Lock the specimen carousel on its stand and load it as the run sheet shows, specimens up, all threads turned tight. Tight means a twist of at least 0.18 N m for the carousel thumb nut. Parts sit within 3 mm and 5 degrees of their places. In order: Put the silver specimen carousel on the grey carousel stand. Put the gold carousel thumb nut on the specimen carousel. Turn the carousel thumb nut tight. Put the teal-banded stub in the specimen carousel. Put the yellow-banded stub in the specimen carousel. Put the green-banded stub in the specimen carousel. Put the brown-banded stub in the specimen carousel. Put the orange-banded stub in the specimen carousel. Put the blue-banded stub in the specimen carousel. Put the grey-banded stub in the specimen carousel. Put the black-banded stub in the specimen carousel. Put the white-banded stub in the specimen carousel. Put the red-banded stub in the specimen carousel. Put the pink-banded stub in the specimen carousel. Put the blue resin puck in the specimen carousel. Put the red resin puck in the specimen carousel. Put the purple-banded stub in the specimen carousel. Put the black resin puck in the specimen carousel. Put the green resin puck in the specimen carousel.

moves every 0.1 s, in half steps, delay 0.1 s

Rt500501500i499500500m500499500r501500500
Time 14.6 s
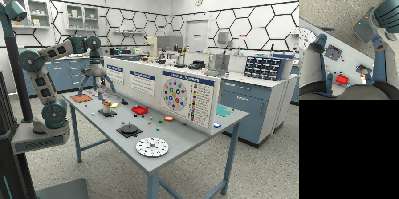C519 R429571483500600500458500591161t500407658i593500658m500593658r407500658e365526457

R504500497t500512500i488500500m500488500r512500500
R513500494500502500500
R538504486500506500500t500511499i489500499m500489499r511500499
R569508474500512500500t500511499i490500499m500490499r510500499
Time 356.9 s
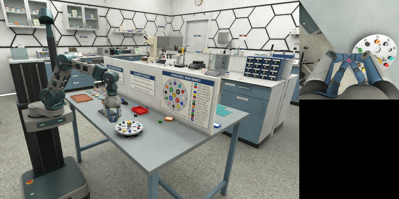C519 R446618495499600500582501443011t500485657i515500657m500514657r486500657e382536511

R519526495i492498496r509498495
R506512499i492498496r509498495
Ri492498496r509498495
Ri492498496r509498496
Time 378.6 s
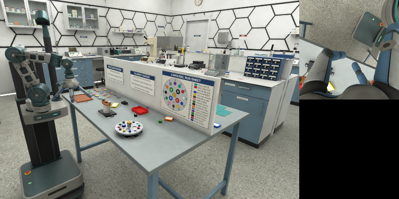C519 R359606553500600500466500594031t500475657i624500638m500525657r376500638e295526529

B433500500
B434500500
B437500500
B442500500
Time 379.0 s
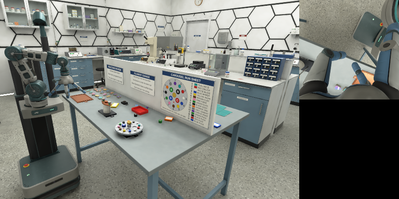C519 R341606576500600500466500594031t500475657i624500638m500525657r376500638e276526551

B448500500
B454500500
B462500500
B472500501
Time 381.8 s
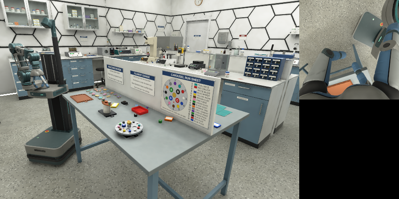C519 R247606641500600500548500588031t500475657i624500638m500525657r376500638e186526677

B430506421
B432506423
B434505426
B437505430
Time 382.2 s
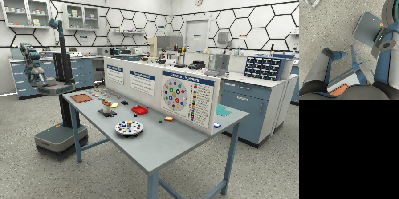C519 R233606667500600500570500571031t500475657i624500638m500525657r376500638e184526714

B440505432
B443504436
B447504442
B451503447
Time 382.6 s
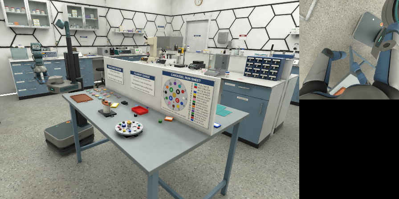C519 R228606689500600500584500555031t500475657i624500638m500525657r376500638e190526746

B456503452
B461502458
B466502464
B471502471
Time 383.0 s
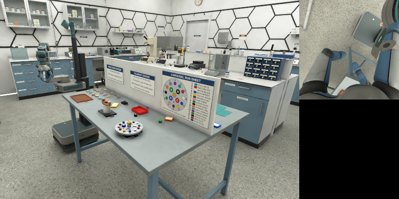C519 R226606705500600500591500541031t500475657i624500638m500525657r376500638e199526768

R502500500 B476501478
B482501485
B488501491
B494501495
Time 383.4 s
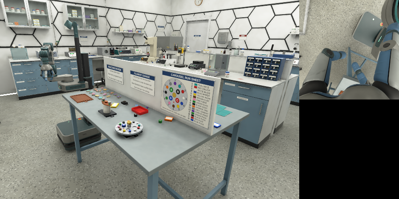C519 R228606713500600500594500534031t500475657i624500638m500525657r376500638e205526780

B497501498
B494501498
B487501498
R502498502 B479501501
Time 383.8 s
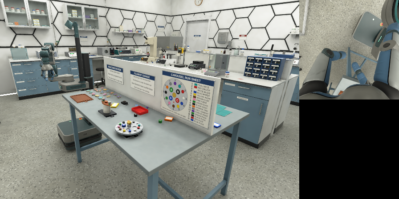C519 R229607715500600500594500534031t500475657i624500638m500525657r376500638e207526782

B471500505
B464500508
B458500508
B453499508
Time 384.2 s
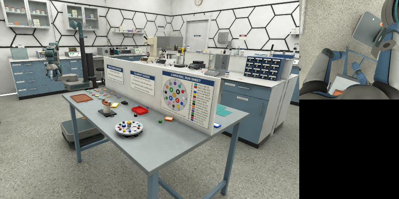C519 R239606724500600500595500532031t500475657i624500638m500525657r376500638e216526790

B448499509
B443499508
B438499506
B435498506
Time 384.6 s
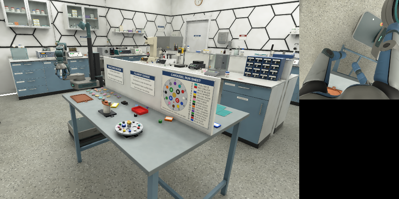C519 R258606739500600500594500533031t500475657i624500638m500525657r376500638e234526804

B432498505
B431498502
B430498500
B429498500
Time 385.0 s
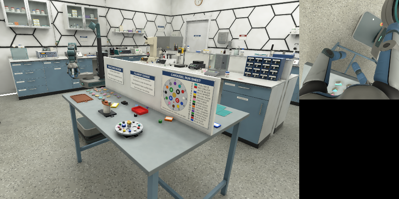C519 R282606757500600500594500534031t500475657i624500638m500525657r376500638e258526822

B429499499
B430499497
B433499498
B436499498
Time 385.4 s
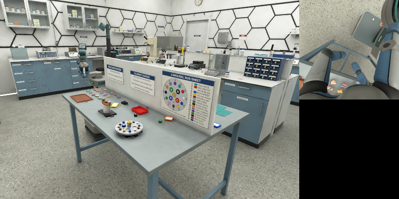C519 R307606777500600500594500534031t500475657i624500638m500525657r376500638e282526841

B439499498
B443499498
B448499498
B453499497
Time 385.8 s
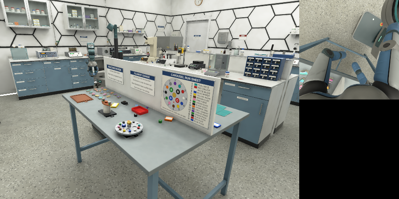C519 R325606792500600500594500534031t500475657i624500638m500525657r376500638e303526859

B459499497
B466500497
B473500498
B480500499
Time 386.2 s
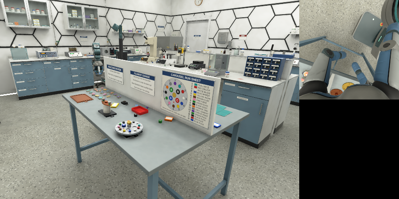C519 R340606805500600500594500534031t500475657i624500638m500525657r376500638e317526870

B487499500
B494499500
hold
hold
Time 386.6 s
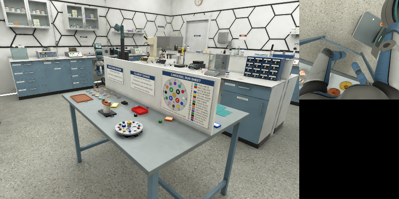C519 R343606808500600500594500534031t500475657i624500638m500525657r376500638e322526875

hold
hold
B499500499
B496500494
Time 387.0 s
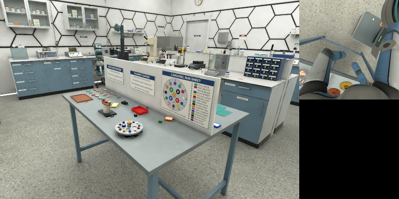C519 R343606807500600500594500534031t500475657i624500638m500525657r376500638e322526875

B490500488
B484500480
B478501471
B473501463
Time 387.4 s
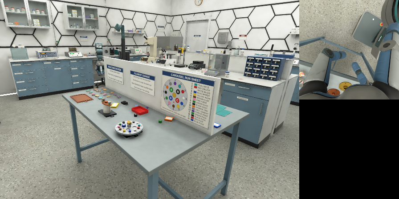C519 R344606812500600500595500530031t500475657i624500638m500525657r376500638e324526878

B467502458
R500500502 B462502452
B457503447
B452503442
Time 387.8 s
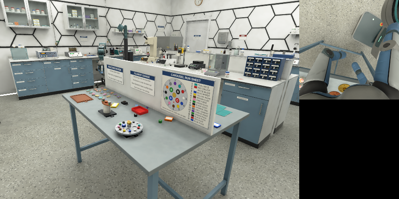C519 R346606825500600500598500518031t500475657i624500638m500525657r376500638e334526892

B448504438
B444504434
B440505431
R500500500 B437505428
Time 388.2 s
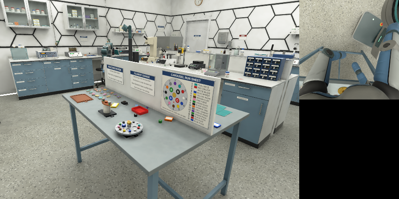C519 R353606844500600500600500499031t500475657i624500638m500525657r376500638e353526911

B435505425
B432506424
B430506421
B429506421
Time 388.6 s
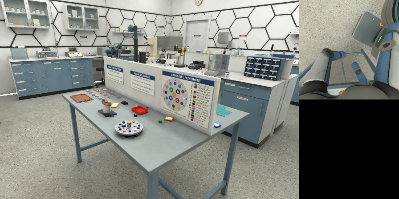C519 R366606865500600500597500475031t500475657i624500638m500525657r376500638e382526930

B428506420
B428506419
B428506419
B429506420
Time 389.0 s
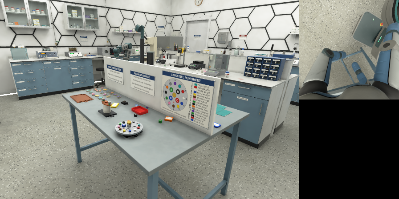C519 R386606883500600500587500452031t500475657i624500638m500525657r376500638e418526943

B429506420
B431506422
B433506425
B436506428
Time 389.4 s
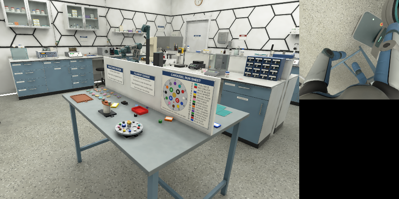C519 R407606895500600500575500433031t500475657i624500638m500525657r376500638e456526945

B438505432
B441505436
B445504441
B450504445
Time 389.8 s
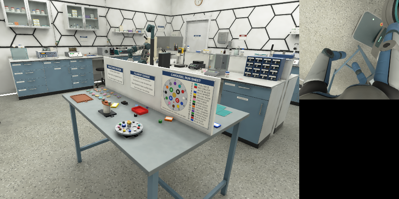C519 R432606902500600500556500417031t500475657i624500638m500525657r376500638e488526940

B454503451
B458503457
B463502464
B469502470
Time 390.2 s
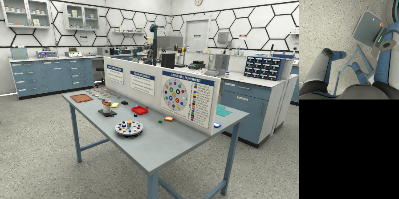C519 R449606903500600500541500409031t500475657i624500638m500525657r376500638e512526931

R498500500 B474501476
B479501483
R500500498 B485501490
B492501494
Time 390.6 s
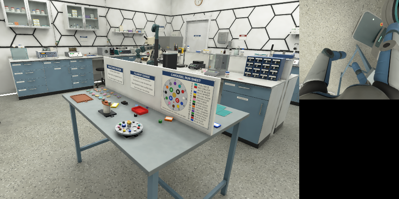C519 R458606902500600500534500406031t500475657i624500638m500525657r376500638e525526924

R498500500 B496501498
B493501499
B482501499
B469501501
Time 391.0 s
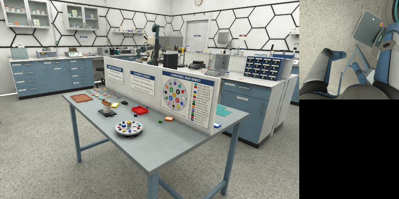C519 R460606900500600500533500405031t500475657i624500638m500525657r376500638e527526922

B458500507
B449499510
B442499510
B438499509
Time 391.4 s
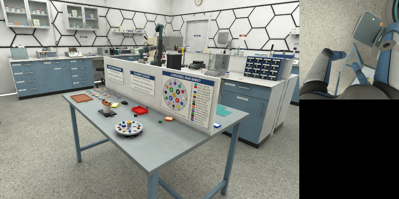C519 R473606885500600500532500405031t500475657i624500638m500525657r376500638e538526908

B438498508
B440498507
B445498505
B452498503
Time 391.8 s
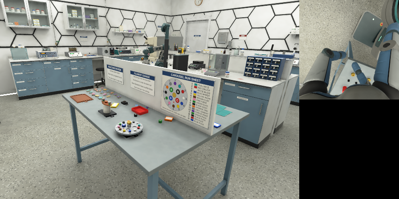C519 R489606863500600500533500406031t500475657i624500638m500525657r376500638e555526887

B462498502
B474498500
B487498499
hold
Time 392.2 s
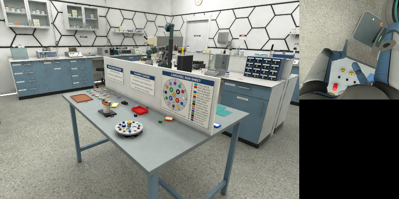C519 R499606851500600500534500406031t500475657i624500638m500525657r376500638e565526873

hold
hold
hold
hold
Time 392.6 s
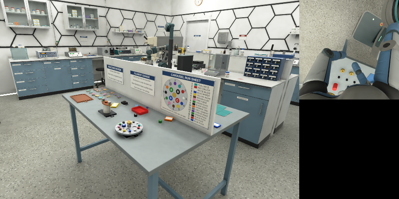C519 R499606851500600500533500406031t500475657i624500638m500525657r376500638e566526872

R500498500t500498500m500502500 B500500500
R503490491
R507478479500498500500
R516460451500492500500
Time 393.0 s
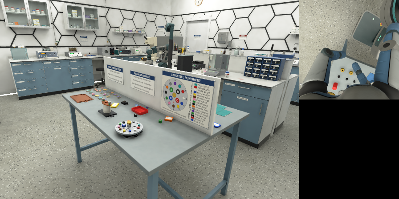C519 R499605850500600500533500406034t500474657i624500638m500526657r376500638e566526873

R525446421500488500500e483504521
R533454395500484500500e463504518
R537474380500484498500e446500505
R538490372500482498500
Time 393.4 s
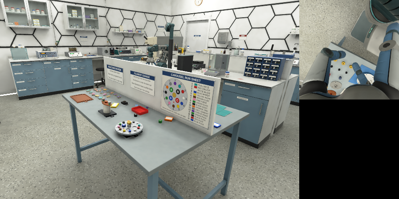C519 R504596832499600501542501409035t500473657i624500638m500527657r376500638e562527877

R542498371500482498500
R542502371498482498500
R541502370498482498500
R542500371498482498500
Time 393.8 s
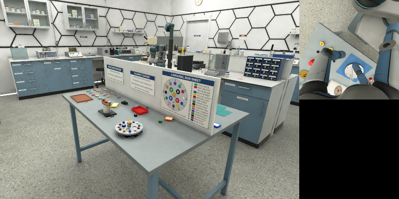C519 R512595805500600501553501415035t500473657i624500638m500527657r376500638e547526871

R540500372498482500500
R540502372498480500500
R541502370498482498500
R542500371498482498500
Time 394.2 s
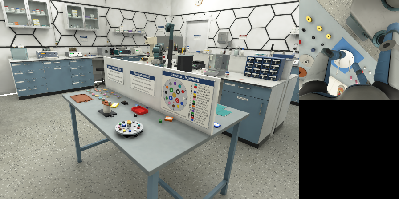C519 R521595778500600501564501423035t500473657i624500638m500527657r376500638e536524851

R540500372498482500500
R540502372498482500500
R540504372498482500500
R540516374498482500500
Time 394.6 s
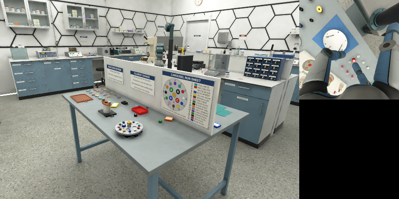C519 R529595751500600501573500432035t500473657i624500638m500527657r376500638e533524826

R539532380498484500500
R532558399498486500500
R522578425498490500500
R512584460498494500500
